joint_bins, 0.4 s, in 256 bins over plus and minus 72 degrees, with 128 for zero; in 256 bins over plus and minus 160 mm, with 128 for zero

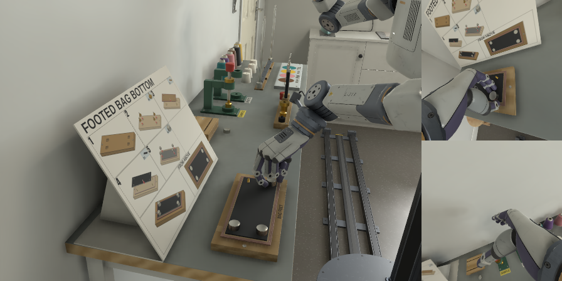R joints 39 63 4 116 -113 84 -91, 544 -362 459, 49 65 -57, 75 -65 -11, 96, tips 15 -12 123, 21 106 124, 4 106 125, -13 107 122, -28 104 102. L joints 63 59 -97 122 23 -75 99, 470 249 43, 0 -1 -100, -95 -33 1, 25, tips 15 -26 125, 24 -67 125, 6 -67 126, -10 -40 66, -22 -39 60. Torso joints 781. Base. Camera 576 1036 515, 5 -90 -43, -100 -6 2

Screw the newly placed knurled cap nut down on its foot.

128 128 128 128 128 128 128 255 128 128 128 128 128 128 128 128 128 128 128 128 128 128 128 119 105 146 110 151 76 185 67 128 128 128 128 128 128 128 128 128 128 128 128 128 128 128 129 128 128 128
